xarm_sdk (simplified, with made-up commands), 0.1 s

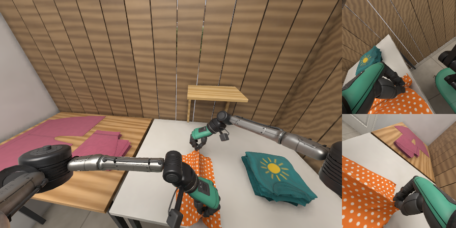R 568 -55 894, 0 0 -100, 5 100 0, 0, tips 12 41 124, 22 49 125, 4 52 126, -13 47 121, -28 49 109. L 297 -63 894, 0 1 -100, 1 100 1, 0, tips 16 -39 126, 23 -53 127, 7 -50 127, -13 -47 122, -28 -49 109. Base. Camera 126 14 1369, 84 13 -52, 15 -99 -1
right.set_servo_cartesian([567.8, -54.6, 894.1, -179.9, -0.2, 177.1])
right.set_gripper_position(0)
right.move_thumb(12.4, 40.9, 123.6)
right.move_index(21.8, 48.8, 125.2)
right.move_middle(3.9, 51.8, 125.6)
right.move_ring(-12.9, 46.8, 121.1)
right.move_little(-27.7, 49.3, 109.3)
left.set_servo_cartesian([296.9, -63.4, 894.3, 179.7, -0.2, 179.2])
left.set_gripper_position(0)
left.move_thumb(16.5, -39.1, 125.9)
left.move_index(22.6, -53.4, 126.6)
left.move_middle(7.3, -50.5, 126.6)
left.move_ring(-12.5, -46.9, 121.9)
left.move_little(-28.0, -49.3, 109.3)
base.move(0.0, 0.0, 0.0)

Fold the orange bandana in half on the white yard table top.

right.set_servo_cartesian([562.8, -58.5, 913.9, -179.9, -0.3, 177.2])
right.move_thumb(20.0, 77.3, 103.0)
right.move_index(18.9, 27.6, 114.5)
right.move_middle(4.7, 41.1, 119.9)
right.move_ring(-12.8, 46.7, 121.1)
right.move_little(-27.6, 49.8, 109.3)
left.set_servo_cartesian([292.7, -64.5, 914.6, 179.7, -0.3, 179.1])
left.move_thumb(20.9, -83.0, 102.2)
left.move_index(18.2, -28.5, 114.3)
left.move_middle(4.7, -37.0, 119.2)
left.move_ring(-12.5, -46.8, 121.8)
left.move_little(-27.9, -49.8, 109.3)
base.move(0.1, 0.0, 0.0)
